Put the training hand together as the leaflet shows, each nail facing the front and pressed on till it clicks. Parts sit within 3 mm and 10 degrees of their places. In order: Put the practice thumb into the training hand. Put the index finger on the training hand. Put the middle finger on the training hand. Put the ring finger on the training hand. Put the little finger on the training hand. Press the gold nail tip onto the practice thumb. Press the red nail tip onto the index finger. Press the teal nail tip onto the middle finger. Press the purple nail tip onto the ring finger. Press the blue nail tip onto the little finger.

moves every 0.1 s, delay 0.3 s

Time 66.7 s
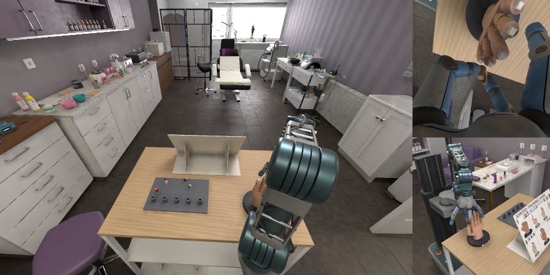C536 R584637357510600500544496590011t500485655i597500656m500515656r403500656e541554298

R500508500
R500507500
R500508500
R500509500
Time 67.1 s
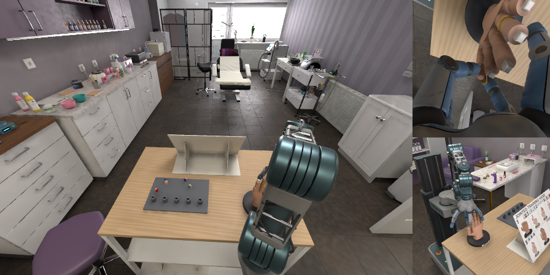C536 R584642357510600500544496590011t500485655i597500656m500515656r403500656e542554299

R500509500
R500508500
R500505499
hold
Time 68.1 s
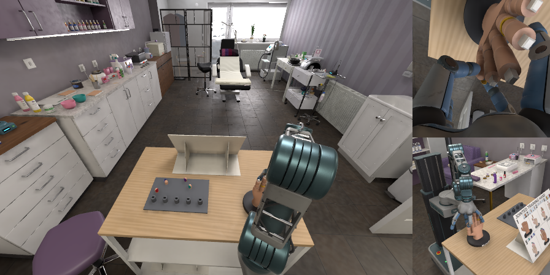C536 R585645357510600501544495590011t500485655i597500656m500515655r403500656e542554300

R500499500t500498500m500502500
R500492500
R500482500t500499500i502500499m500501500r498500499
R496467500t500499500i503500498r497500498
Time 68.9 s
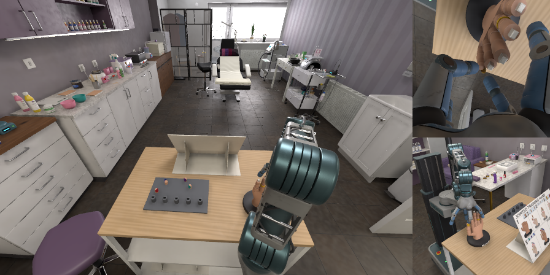C536 R583635357510600500544495590019t500481655i599500655m500519656r401500654e541554297

R438484509498489502500t500498501i514500490r486500490
R435495509498489502500i510500492m500502501r490500493
R434502509499489501500t500499500
R435507509499489501500t500499500i504500496r496500496
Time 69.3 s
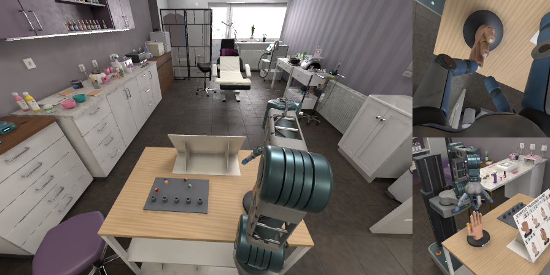C536 R565620360509600501533496594024t500479657i615500646m500521657r386500646e535553293

R436510509499489502500
R437513509499489502500
R437515509500489502500e480501508
R437517509500489502500e479502511
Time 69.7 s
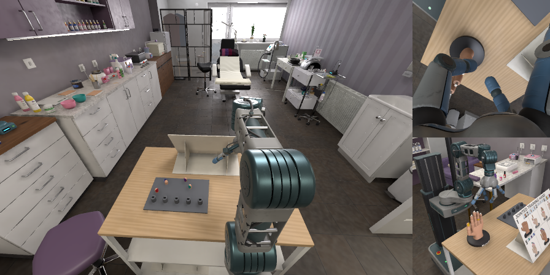C536 R537621364508600500518499598026t500477657i623500639m500523657r377500639e528553293

R438519509500489502500e479503514
R440521509500489503500e479505516
R440523509500489503500
R440525508500489502500
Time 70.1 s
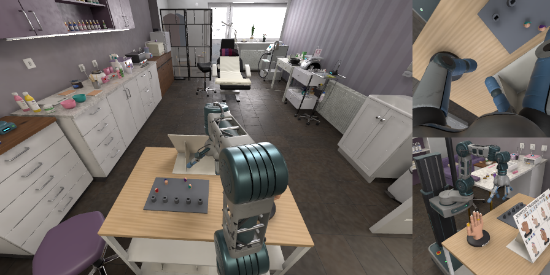C536 R510628368506600500502500600027t500477657i624500638m500523657r376500639e520554297

R440526509500490502500
R441527509500490502500
R442528509500490502500
R442530509501490503500
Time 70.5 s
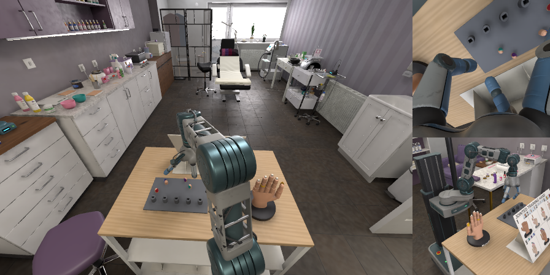C536 R484638371504600499486501599027t500477657i624500638m500523658r376500639e509557305

R443532508501490503500
R445534508501490502500
R447535508501491502500
R455535507500492502500
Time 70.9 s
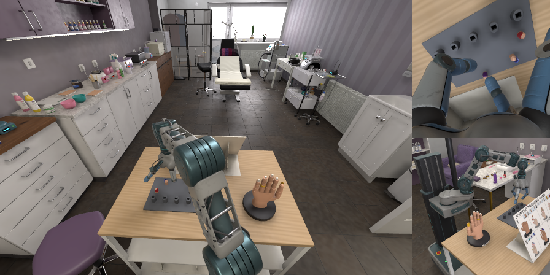C536 R459650375503600499472501596027t500477657i624500638m500523658r376500639e496565315

R466532506500494502500
R479526505501496502500
R489518503
R497509502
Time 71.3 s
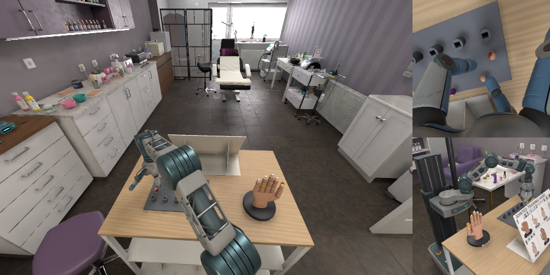C536 R438665378502600499460502591027t500477657i624500638m500523658r376500639e482579324

R500503502
hold
hold
hold
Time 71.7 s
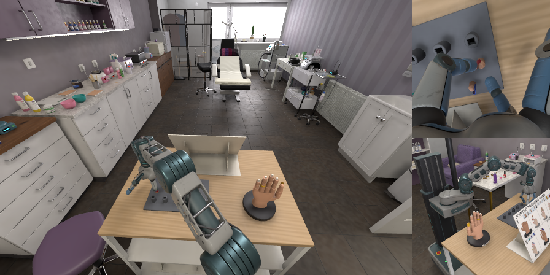C536 R434672379500600500457500590027t500477657i624500638m500523658r376500639e478586326

hold
R501505500
R501511500
R501516501
R500518501
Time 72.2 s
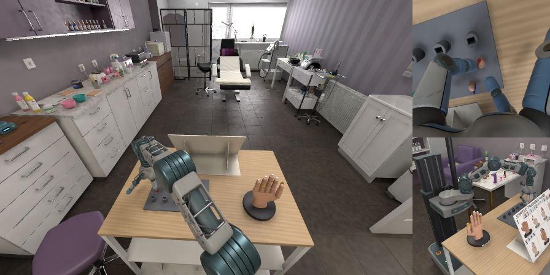C536 R434672379500600500457500590027t500477657i624500638m500523658r376500639e478586326

R500516500
R500512499
R500506500
R500502500
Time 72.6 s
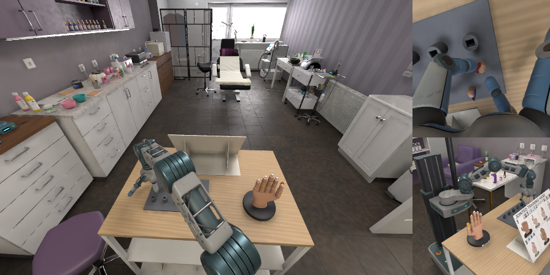C536 R434678379500600500457500591027t500477657i624500638m500523658r376500639e477588327

hold
hold
Rt500506500m500495500
Rt500510500
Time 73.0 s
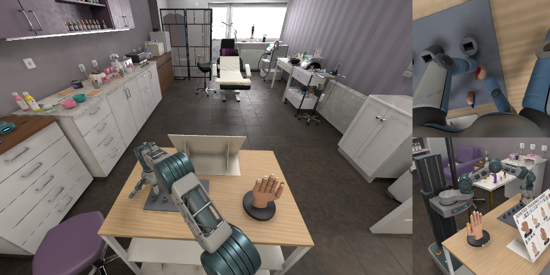C536 R434681379500600500457500591027t500477657i624500638m500523658r376500639e477589328

Rt500505500m500495500
Rt500505500m500495500
Rt500505497m500490495
Rt500517490i497500503m500475484r503500502
Rt500526482i494500505m500462471r506500505
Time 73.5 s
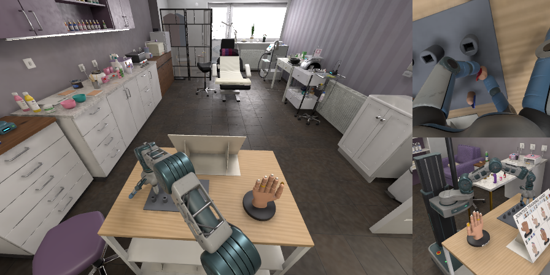C536 R434681379500600500457500590016t500484658i624500638m500519658r376500639e477589328

Rt500527481i493500506m500460468r507500506
R501499500i493500505r507500505
R503491500500499500500i493500505m500460468r507500505
R507481499500497500500t500525483i493500505r507500505
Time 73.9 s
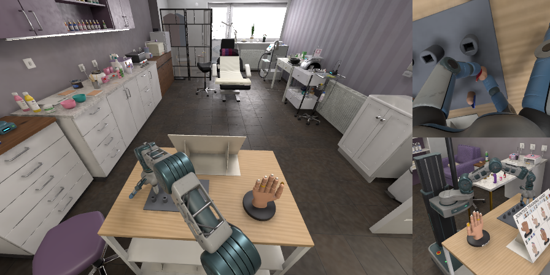C536 R434681379500600500457500590012t500486656i621500641m500517657r379500641e477589328

R521471497500491500500i493500505r507500505
R536465495500485500500i493500505r507500505
R549462494500480500500i493500504r507500504
R555463492499476500500i493500504r507500504e537462482
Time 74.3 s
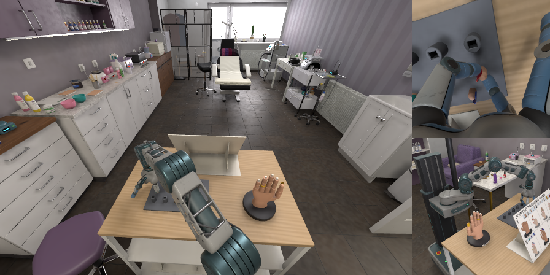C536 R435677379500600500456500590011t500487656i613500647m500517657r387500647e479586327

R558466491499474499500e538467480
R559468491499474499500i494500503r506500503
R561469492499474499500
R562470492499473499500
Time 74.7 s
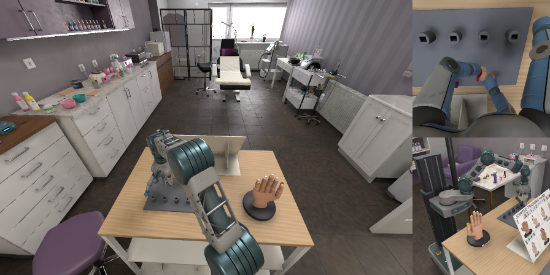C536 R454662376499600501433499574011t500487656i605500652m500517657r396500652e492570321

R562471491499473499500i497500501r503500501
R562472491500473499500
R563473491500473499500
R563474491499472499500
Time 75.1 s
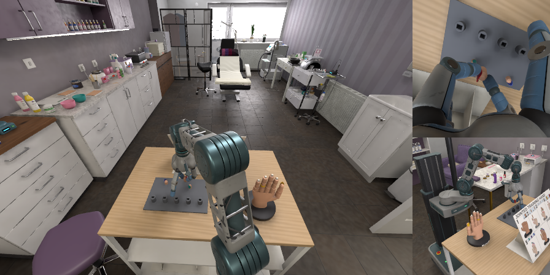C536 R479649372499600500409499543011t500487656i599500655m500517657r401500655e510559311

R563475491499472499500
R564476491499472499500
R564476491499472499500e527499482
R564477491499472499500
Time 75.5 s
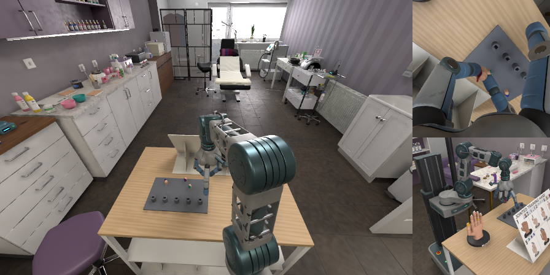C536 R506637368499600501400499504011t500487656i597500656m500517657r403500656e527554301

R565479491499472499500
R566481491500472499500m500459467
R566483491500472500500
R564485491499472500500
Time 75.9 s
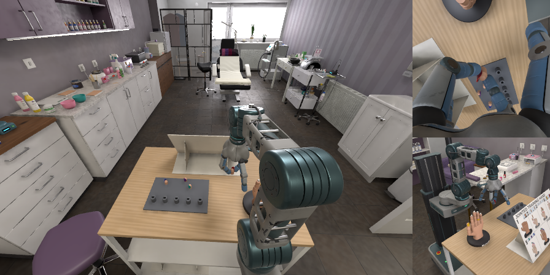C536 R533627364499600500407500463011t500487656i597500656m500517657r403500656e539553292

R558492492499475499500
R549499494500479499500
R532505496500486499500
R518509497500492500500
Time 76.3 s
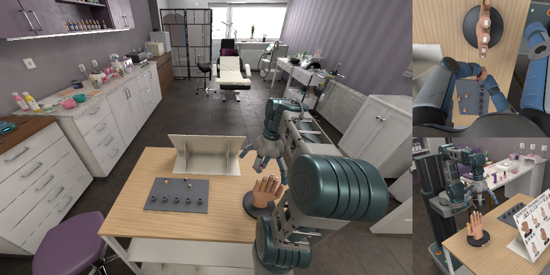C536 R561620360499600500430499428011t500487656i597500656m500517657r403500656e551554289

R506507499
hold
R499500500500500499500
R499500500
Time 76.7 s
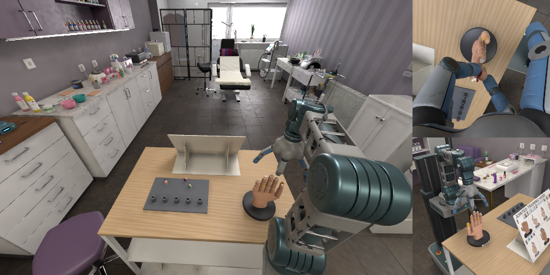C536 R576621358499600500449499414011t500487656i597500656m500517657r403500656e557554288

hold
R500501500
R500506500500498500500
R500512501500497500500
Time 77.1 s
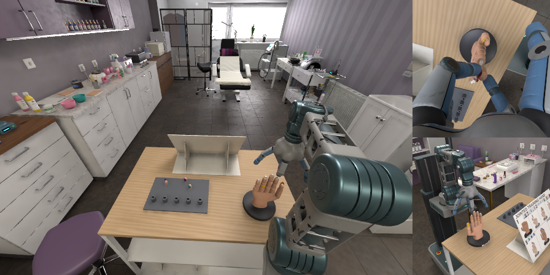C536 R576622357500600500449500414011t500487656i597500656m500517657r403500656e558554288

R500513501
R500512500500499500500t500524484m500459466
R500510500
R500508500e497500501
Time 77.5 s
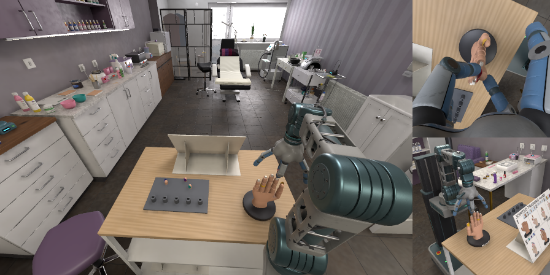C536 R576624358500600500451500413011t500487656i597500656m500517657r403500656e558554288

R500507500e496500501
R500508500
R500509500
R500509500
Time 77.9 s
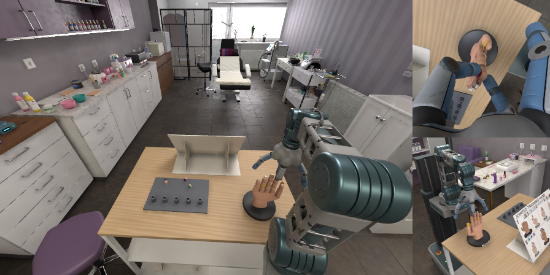C536 R576629358500600500452500412011t500486656i597500656m500516657r403500656e558554289

R500509500
hold
hold
R500503500t500519489m500468478
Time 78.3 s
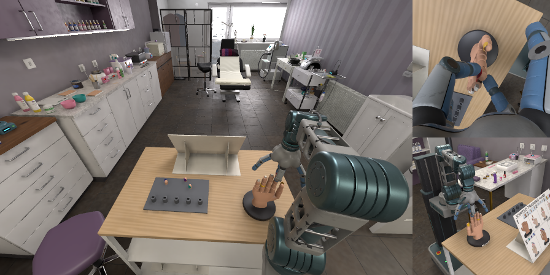C536 R576631358500600500452500412011t500486656i597500656m500516656r403500656e557554290

R500500500t500507497m500488494
R500500500t500499500m500501500
R500499500t500497500m500503500
R500492500t500495500m500505500
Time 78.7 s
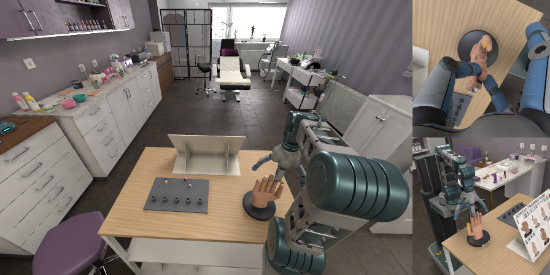C536 R576631358500600500452500412011t500486656i597500656m500516656r403500656e557554290

R498483501t500492500i512500493m500507500r488500494
R489471503t500493501i518500490r482500490
R477465506500501500500
R458476511500502500500i516500489r486500490
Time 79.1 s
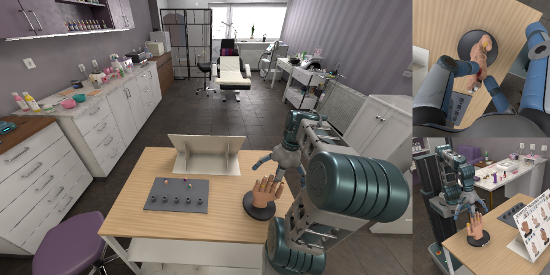C536 R576629358500600500452500412019t500482656i597500656m500519657r403500656e557554289

R444494515500502500500i511500491r488500491
R438510517500502500500i508500493
R438519517500502500500r494500495
R440525515500502501500i502500498
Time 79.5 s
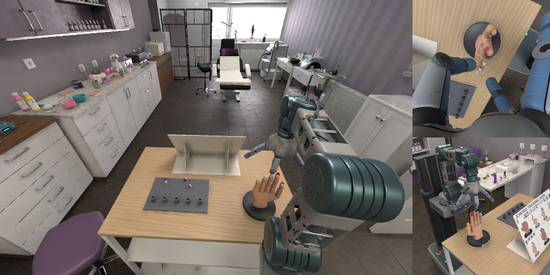C536 R566618361500600500451500413031t500475657i615500645m500525657r386500646e554554289

R442529515500502501500
R444531515500502501500
R444533515500502501500
R445535515501502501500e470505526
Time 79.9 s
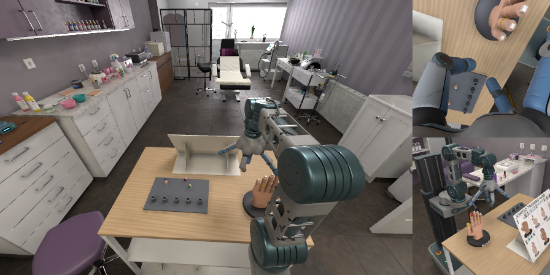C536 R540624368501600500448500415031t500475657i623500639m500525657r376500639e546553296

R446537514501502500500
R447538514501502500500
R448540514501502501500
R449541514501502501500
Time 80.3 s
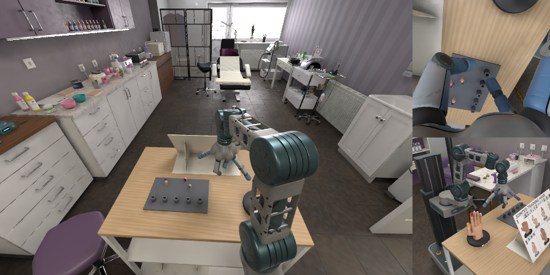C536 R516639374500600499445499416031t500475657i624500638m500525657r376500638e535555308

R452541513
R459539511501501501500
R468535509501502501500
R479526507
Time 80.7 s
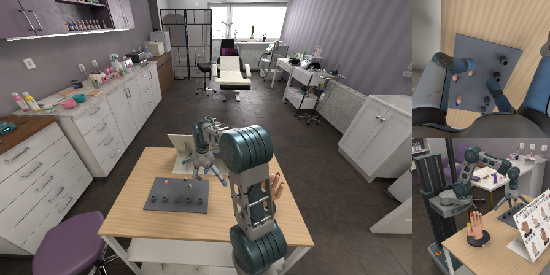C536 R494655380501600499443499418031t500475657i624500638m500525657r376500638e521561321

R489518504
R496509502
hold
hold
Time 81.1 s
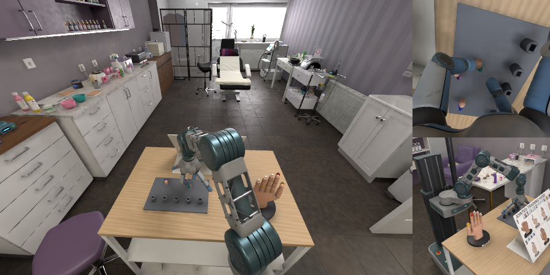C536 R480670384501600499441499419031t500475657i624500638m500525657r376500638e510569330

hold
hold
R500505500500498500500
R500511500500497500500
R501516500
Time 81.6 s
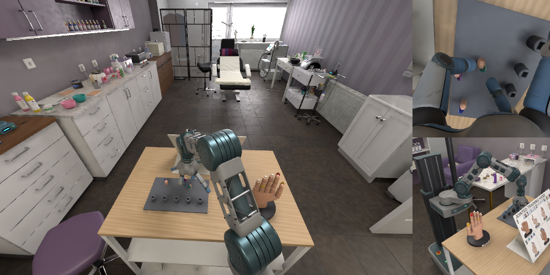C536 R479672385500600500441500419031t500475657i624500638m500525657r376500638e509570331

R501518500
R500516500
R499513499
R500507499
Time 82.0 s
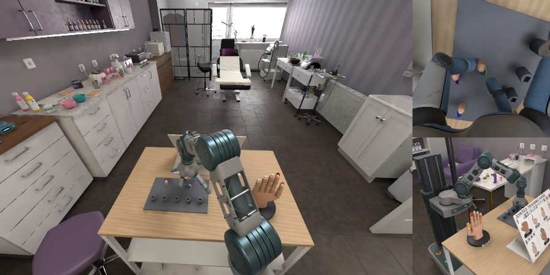C536 R479676385500600500443500418031t500475657i624500638m500525657r376500638e508572332

hold
hold
Rt500505500m500496500
Rt500511500m500489500
